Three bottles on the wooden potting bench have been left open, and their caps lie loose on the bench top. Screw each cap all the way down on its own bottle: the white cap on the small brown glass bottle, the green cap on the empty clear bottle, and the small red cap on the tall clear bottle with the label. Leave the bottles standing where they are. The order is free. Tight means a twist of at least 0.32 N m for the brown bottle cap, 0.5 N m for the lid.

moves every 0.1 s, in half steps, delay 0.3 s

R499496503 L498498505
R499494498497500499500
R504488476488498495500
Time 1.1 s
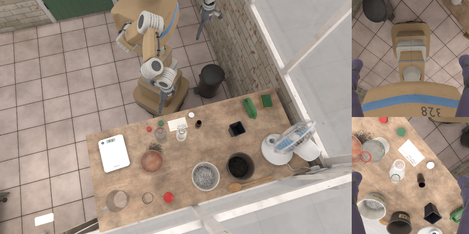C572 R492756356500600500551500586126t500426646i500574647e475682412 L542737453500600500449500414126t500575646i500426647e520679517

R510472439474496488500
R514446397456492484500e512514488
R517414362438486484500e520520486 L499498503
R522376342420474488500e522522487
R531338346409462496500e522524491
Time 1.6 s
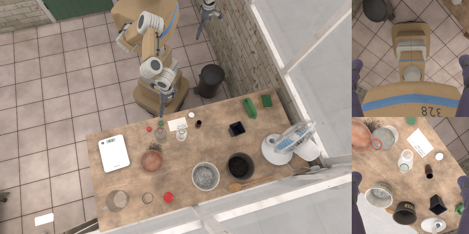C572 R493752346506599488549508587126t500426646i500574647e475683411 L542737453500600500449500414126t500575646i500426647e520679517

R545304366398452506500e527526491
R569286405394442519500e530528494
R593296454399436535500e530528497
R616322496408434544500e528528497
R625364527420438546500e527528496
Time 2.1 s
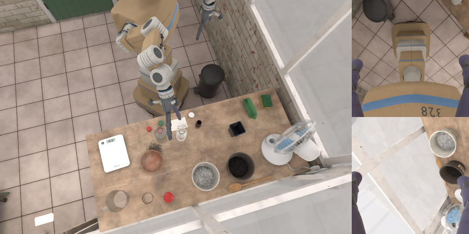C572 R502713306524566428524568570126t500426646i500574647e479687407 L542737453500600500449500414126t500575646i500426647e520679517

R618408544435444544500e526526498
R597446548452454537500e521522498
R566472539469470527500e514516497
R532488524485484514500
R510494511
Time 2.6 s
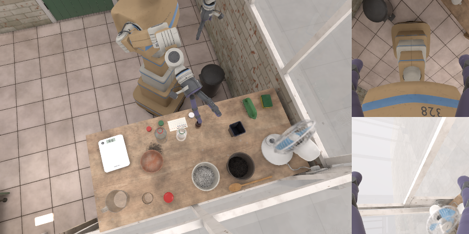C572 R532677308551524418468594507126t500425646i500574647e485693407 L543737453500600500449500414126t500575646i500426647e520680517

R498496505497498499500
hold
hold
R500496504
R498490501500500496500
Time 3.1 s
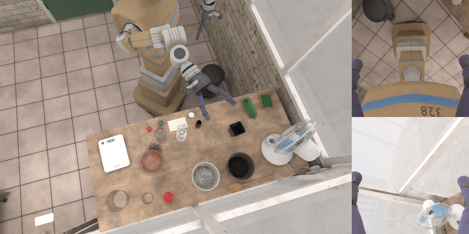C572 R538675311558521421459591494126t500426646i500574647e486694407 L542737453500600500449500414126t500575646i500426647e520679517

R495480494498500487500
R489468487494498479500e507516487
R488456484491496473500e512524483
R486444485490494467500e510526479
R479436490487490464500e511528477
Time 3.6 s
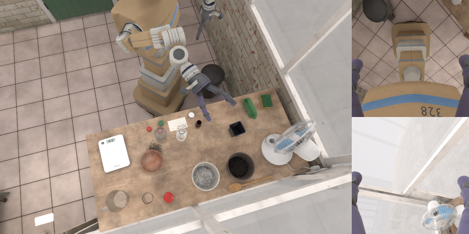C572 R538672310559516421465593493126t500426646i500574647e486695406 L542737453500600500449500414126t500575646i500426647e520679517

R476430501481484467500e513538476
R470428517476480474500e513544471
R469432536471476486500e512552465
R466448553461480506500e510562457
R464470563450496534500e503572452
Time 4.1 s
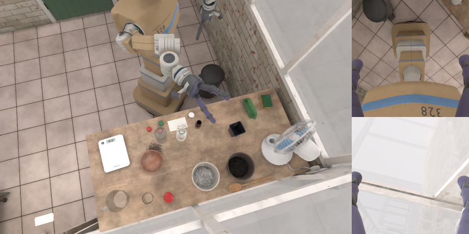C572 R534657307567490427493598480126t500425646i500574647e489701402 L542737453500600500449500414126t500575646i500426647e520679517

R465490560435518557500e494576447
R475496557417538575500e483578444
R497500557401548585500e479574448
R529510568391548594500e471570450
R566536583384542604500e463576452
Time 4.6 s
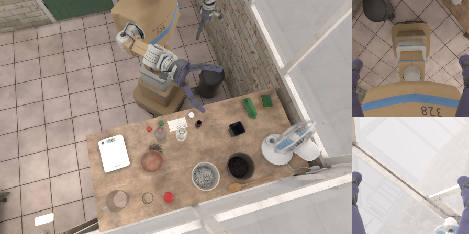C572 R525648319573480434468575442126t500426646i500574647e490717390 L542737453500600500449500414126t500575646i500426647e520680517

R601578595384534613500e458576456
R622628598389524618500e455576464
R630678596392514620500e448574468
R623728591399504624500e446572471
R601766582408496621500e442562477
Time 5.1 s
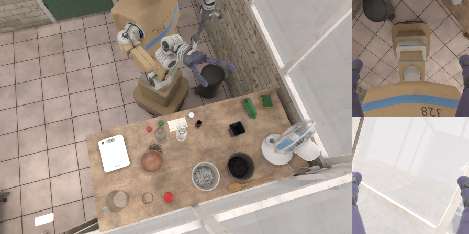C572 R540660338567475430428455448126t500426646i500574647e481736377 L542737453500600500449500414126t500575646i500426647e520679517

R562784572419486616500e442558482
R525792564428480612500e442552486
R489792559437474607500e444544490
R456764551451472596500e452534493
R435734544461472584500e455528495
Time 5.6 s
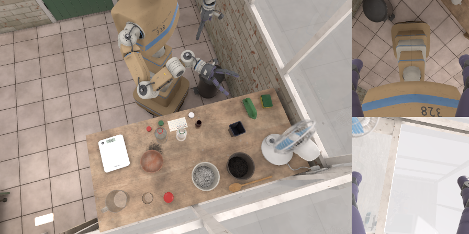C572 R565726359582502443516403519126t500425646i500574647e466753369 L542737453500600500449500414126t500575646i500426647e520679517

R422698536469474573500e461522497
R419662531477476561500e464514500
R428622527484480548500e472510498
R445584520490486534500e484508499
R466548512495492521500
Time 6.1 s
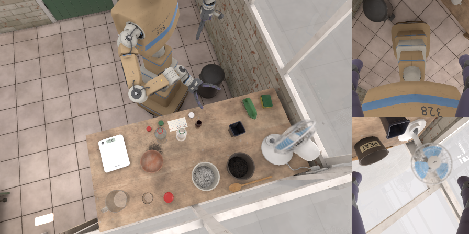C572 R550789370576544453564454561126t500426646i500574647e452762367 L542737453500600500449500414126t500575646i500426647e520679517

R485518505498496510500
hold
hold
R502494504
hold
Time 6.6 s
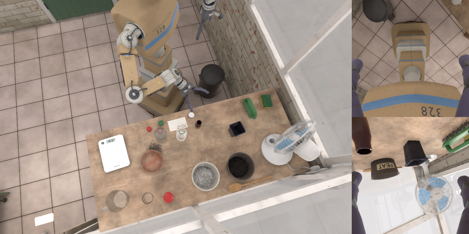C572 R540806374570557456566473570126t500426646i500574647e447764367 L542737453500600500449500414126t500575646i500426647e520679517

hold
hold
Le506498504
R497496504t500505500i500494500 L500500504t500495500i500506500
R495502503502500504500t500512500i500488500 L503508505503494505500t500488500i500512500
R491510500506496508500t500512500i500489500 L506522504506488513500t500488500i500512500
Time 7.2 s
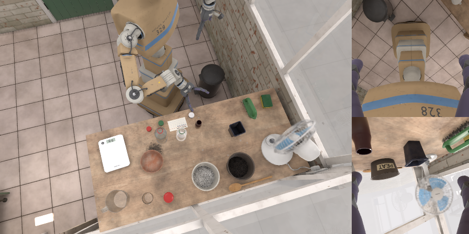C572 R540806374570557456566473570126t500426646i500574647e447764367 L542737453500600500449500414126t500575646i500426647e520679517

R486526494510492515500t500510500i500490500 L515546499510478524500t500490500i500511500
R479542488512490523500t500507500i500489500 L523568497512466534500t500493500i500511500
R475554486513486531500t500505500i500489500 L529586495514456542500t500495500i500511500
R471560486513482536500t500505500i500489500 L529598495513450549500t500495500i500511500
R468562485511480539500t500506500i500489500 L521602488508448552500t500494500i500511500
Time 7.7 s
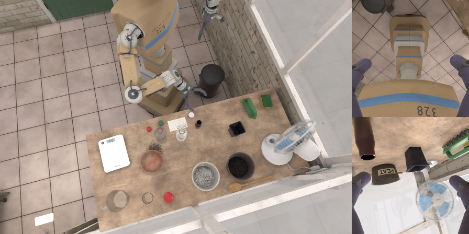C572 R539808373568561459566473570108t500438646i500562647e446763367 L543740453494600503454500411108t500563646i500438647e526682515

R466564486508478543500t500507500i500489500 L509602478503444552500t500493500i500510500
R470560488504478540500t500508500i500489500 L495596462497442548500t500492500i500504500
R472552489501480538500t500508500i500495500 L483596453493442544500t500492500i500503500
R478540491499484530500t500508500i500495500 L476596447487440542500t500492500
R487526495499490521500t500508500i500496500 L472594444483438542500t500496500i500514498e571618549
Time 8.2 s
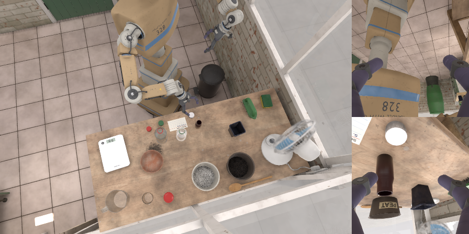C572 R531827368548585478560487579079t500448647i500544647e446761366 L549767448447585499501500400079t500552646i500456647e553704510

R493512499498494510500t500507500 L472594443477438538500t500500499i500501500
Rt500503499i500493499 L471594441471436537500t500492499i500510499
Rt500514497i500477494 L471590441468436534500t500499500i500494501
Rt500506499i500492499 L468592440464436531500i500495500
Rt500500501i500506501 L468594440460436527500
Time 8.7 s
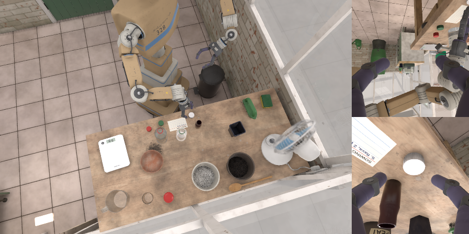C572 R526837366530594483551500586059t500461647i500536647e453762368 L543793432430557457553501415061t500543646i500465646e572734520

L469590442460438522500t500501500
L469584446461442517500
Rt500499500 L473568455467450510500
L480546470476464505500
L489522483485478501500
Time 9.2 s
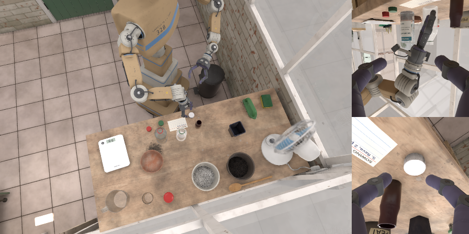C572 R526837366530594483551500586049t500466646i500531646e453762368 L536818415456520412589501455065t500542646i500459647e566776528

L495506494491488500500
hold
hold
hold
hold
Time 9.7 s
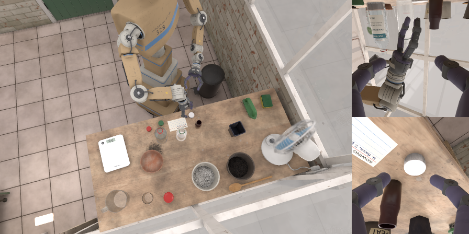C572 R525837366530594483551500586053t500465646i500534647e453762368 L533829407481501402598500481066t500541646i500459646e544795523

hold
hold
R498494505 L498492505
hold
R498494505
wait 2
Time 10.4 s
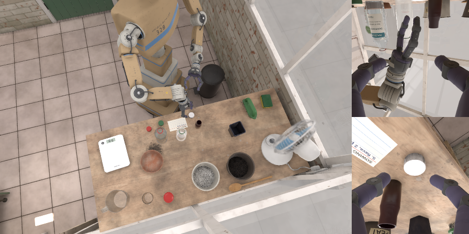C572 R525837366530594483551500586053t500465646i500534647e453762368 L532828407482500402598500482066t500541646i500459646e544795524

R499498503
R504506503
R509520500
R515538499 L499496503
R521550498
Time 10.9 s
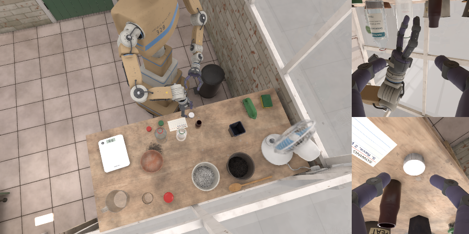C572 R525837366530594483551500586053t500465646i500534647e453762368 L532828407482500402598500482066t500541646i500459646e544795524

R520546499500500500500
R515538499
R509520500
hold
hold
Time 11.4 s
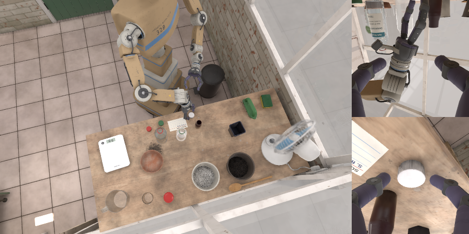C572 R530848365529594483551500586053t500465646i500534647e457767371 L533828407482500402598500482066t500541646i500459646e544795524

hold
hold
Rt500505500i500495500
hold
Rt500505500i500495500
Rt500505500i500495500
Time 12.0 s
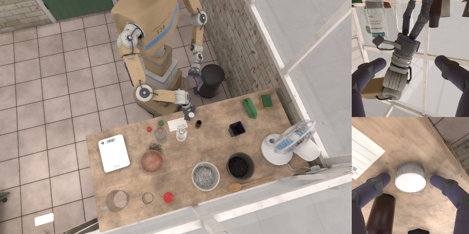C572 R531850365530594483551500586053t500465646i500534647e458768371 L532828407482500402598500482066t500541646i500459646e544795524

Rt500506500i500495500
Rt500506500i500495500
Rt500506500i500495500
Rt500507498i500489497
Rt500513495i500478492
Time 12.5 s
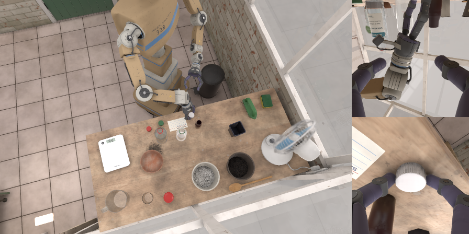C572 R531850365530594483551500586037t500473646i500527647e458768371 L532828407482500402598500482066t500541646i500459646e544795524

R499498503t500519492i500469487
Ri500471488
Rt500520493i500471489
hold
hold
R499482503
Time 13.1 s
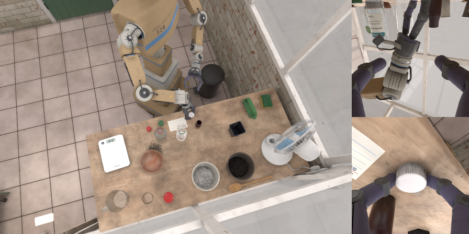C572 R531850365530594483551500586033t500476646i500525646e458769371 L532828407482500402598500482066t500541646i500459646e544795524

R499466503500498500500
R501440497500492500500
R504420491500484500500
R510404479500472500500
R517398467500460500500e508438485
R525410447498454501500
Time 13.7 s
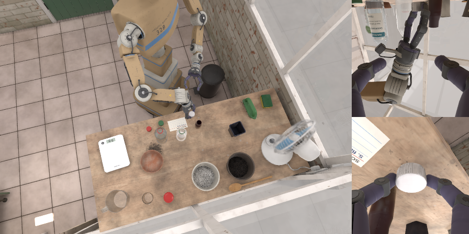C572 R531842364530594484547500588033t500476646i500525646e458766370 L532828407482500402598500482066t500541646i500459646e544795524

R532432435499454503500
R536460433501460502500
R531484445500470500500
R518494464497482499500
R506496486
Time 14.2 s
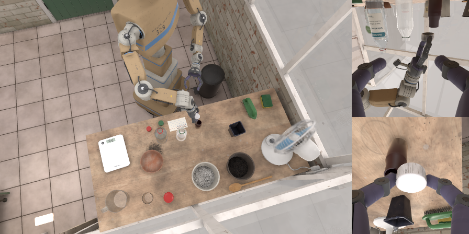C572 R538821351533594496513499599033t500476646i500525646e462751368 L532828407482500402598500482066t500541646i500459646e544795524

R499496498497498499500
R496496502
hold
hold
hold
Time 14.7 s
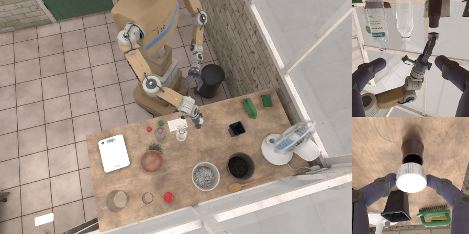C572 R542820344534594500501500600033t500476646i500525646e472747372 L532828407482500402598500482066t500541646i500459646e544795524

hold
R496498506
R496498509
hold
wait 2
R496506504
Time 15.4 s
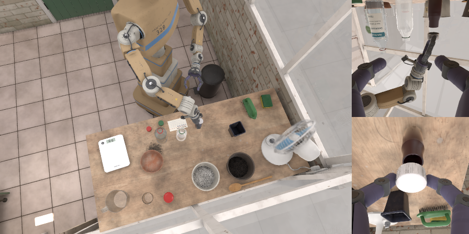C572 R542821345534594500501500600033t500476646i500525646e471747371 L532828407482500402598500482066t500541646i500459646e544795524

R496516504
R494526505
R495530507
R496528506
R498520505
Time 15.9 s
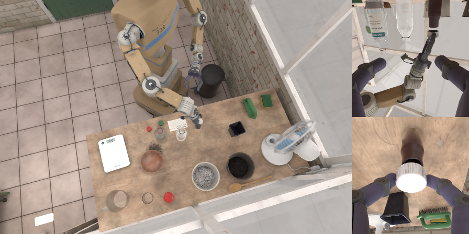C572 R541823345534594500501500600033t500476646i500525646e471748371 L532828407482500402598500482066t500541646i500459646e544795524

R496518504
R498508505500504500500
R496504506500528500500
R497504508500554500500
R497504508500578500500
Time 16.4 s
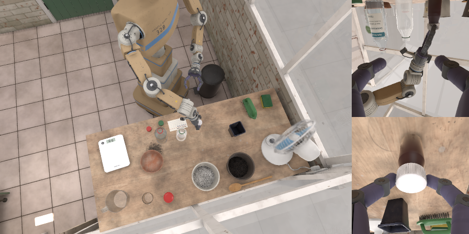C572 R541830345534594500501500600033t500476646i500525646e472752372 L533828407482500402598500482066t500541646i500459646e544795524

R498504510500594500500
R498502510501602502500
R501502511501600502500
R501502511500590500500
R500500509500574500500
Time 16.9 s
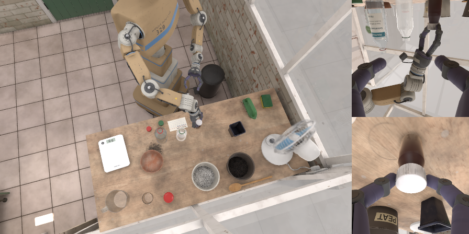C572 R541830345528594480558500582033t500476646i500525646e469756372 L532828407482500402598500482066t500541646i500459646e544795524

R498488505500544500500
R496474506
R493458513498496501500
R490450525498482501500e482476482
R482458549500464500500e462470468
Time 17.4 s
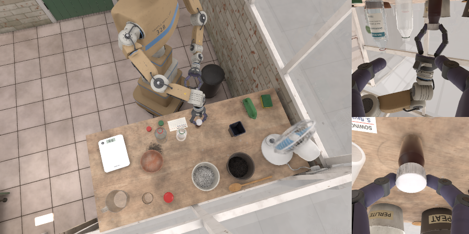C572 R541829346512594468594500534033t500476646i500525646e481756379 L533828407482500402598500482066t500541646i500459646e544795524

R470468571500448500500e444470459
R458472595501428502500e429472457
R454470614501412502500e429456461
R458470628501404502500e446440473
R465474636502398504500e464436486
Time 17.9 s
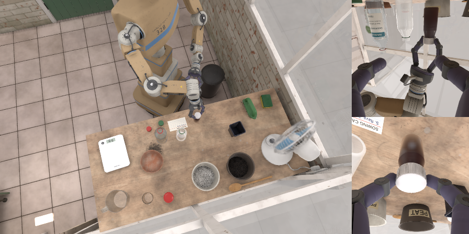C572 R537819357521594472580500560033t500476646i500525646e473750372 L532828407482500402598500482066t500541646i500459646e544795524

R483480631504402503500e487460495
R500484625504406503500
R510488606503420501500
R512490583502438499500
R510494555502460499500
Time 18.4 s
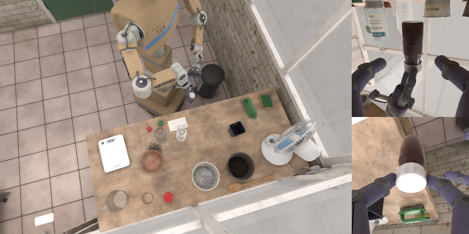C572 R529814390534594497507501600033t500476646i500525646e460738366 L532828407482500402598500482066t500541646i500459646e544795524

R503494530500480500500
R502496513
hold
R500496504503500501500
hold
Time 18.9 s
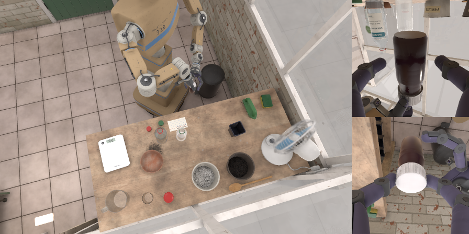C572 R532813405532594511467501594033t500476646i500525646e466737368 L532828407482500402598500482066t500541646i500459646e544795524

R499496503500500500500
hold
hold
Rt500522491i500468487 Lt500496500i500504500
Rt500532485i500455476 Lt500495500i500505500
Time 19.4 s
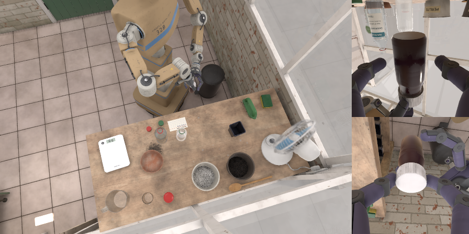C572 R532813405532594512467500594033t500476646i500525646e466737368 L532828407482500402598500482066t500541646i500459646e544795524

Rt500534482i500452472 Lt500495500i500505500
Lt500495500i500505500
Lt500496500i500505500
Rt500533483 Lt500493499i500511499
Lt500498500i500502500
hold
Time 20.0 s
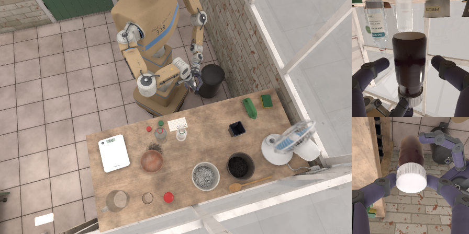C572 R532813405532594512467500594032t500477645i500525646e466737368 L533828407482500402598500482055t500536646i500464647e544795524

hold
Lt500501500
L499496503t500496500i500503500
Lt500493498i500510498
Lt500498500i500502500
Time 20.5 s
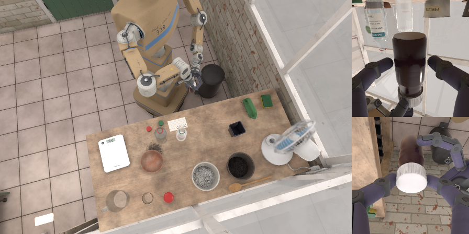C572 R532813405532594512467500594032t500477645i500525646e466737368 L532828407482500402598500482047t500532646i500468646e544795524

Lt500493499i500510498
Lt500483496i500523493
Lt500475491i500535486
hold
Lt500469485i500544476
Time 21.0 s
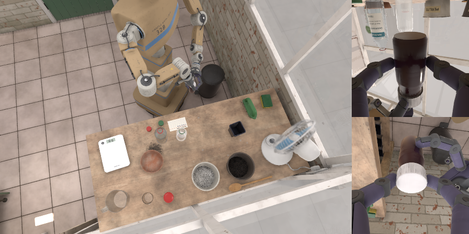C572 R532813405532594512467500594032t500477645i500525646e466737368 L532828407482500402598500482039t500528646i500472646e544795524

Lt500468485i500545475
Lt500466484i500547473
hold
R500496504496520511500 Li500548473
R503496505494544523500e564462535
R506496508495568538500e591430562
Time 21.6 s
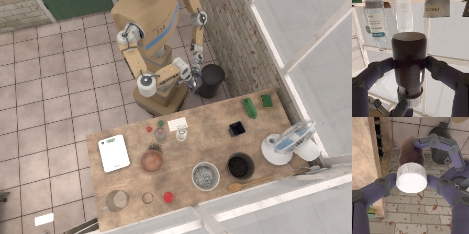C572 R532813405532594512467499594032t500477645i500525646e466737368 L533828407482500402598500482034t500525645i500474646e544795523

R505496506499584547500e597422583
R504494503503598538500e571442572
R502494499504608521500e539472543
R497496499502614508500e520490522
R496498500502614504500
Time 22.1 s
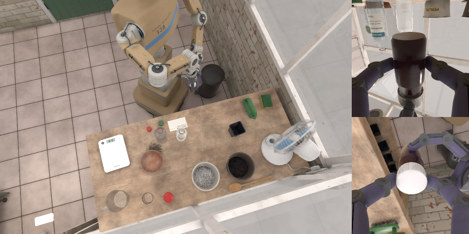C572 R532813406515599501502498600032t500477645i500525646e482726380 L533828407482500402598500482034t500525645i500474646e544795524

R497498504501614502500e504502504
R499498503500614500500
R500496504500614500500e505496506
R499498503500610500500
R500496504500582500500
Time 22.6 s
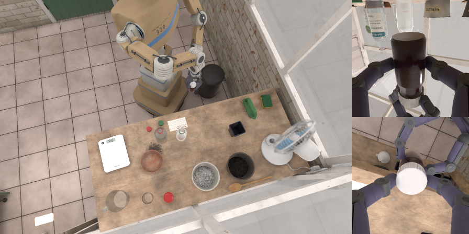C572 R532813405500600500589500545032t500477645i500525646e487722385 L532828407482500402598501482034t500525645i500474646e544795524

R499498503500548500500t500529487i500458478
R500498504500520500500t500513496i500480494
R500496504t500499500i500500501
Rt500498500i500503500
Rt500497500i500505500
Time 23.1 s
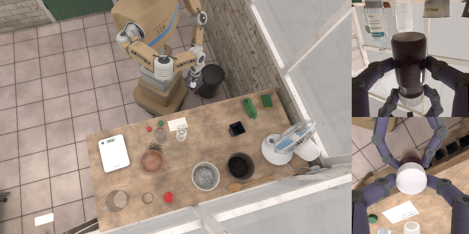C572 R532813405500600500594500467032t500477645i500525646e487724385 L533828407482500402598501482034t500525645i500474646e544795524

Rt500491500i500510500
Rt500490500i500508500
Rt500491500
Rt500498500i500502500 L499496503
hold
